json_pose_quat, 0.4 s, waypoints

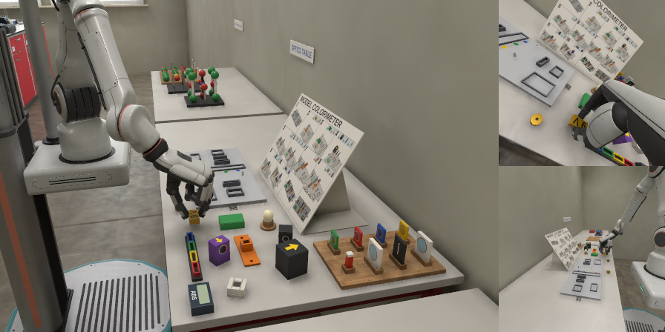R 356 -362 46, 0 0 -100, 100 -4 0, 9, tips 22 45 176, 22 88 178, 9 63 90, -15 59 80, -31 59 72. Base. Camera 280 -1331 592, 21 89 -40, 97 -23 -1
{"arm": {"position": [0.356, -0.362, 0.046], "rotation": [0.000, 0.722, 0.692, -0.003], "gripper": 0.009, "thumb": [0.022, 0.045, 0.176], "index": [0.022, 0.088, 0.178], "middle": [0.009, 0.063, 0.090], "ring": [-0.015, 0.059, 0.080], "little": [-0.031, 0.059, 0.072]}, "base": [0.000, 0.000, 0.000]}

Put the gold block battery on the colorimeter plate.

{"arm": {"position": [0.374, -0.339, 0.117], "rotation": [0.002, 0.779, 0.627, -0.002], "gripper": 0.000, "thumb": [0.022, 0.056, 0.173], "index": [0.024, 0.077, 0.175], "middle": [0.009, 0.064, 0.089], "ring": [-0.015, 0.061, 0.079], "little": [-0.030, 0.059, 0.073]}}
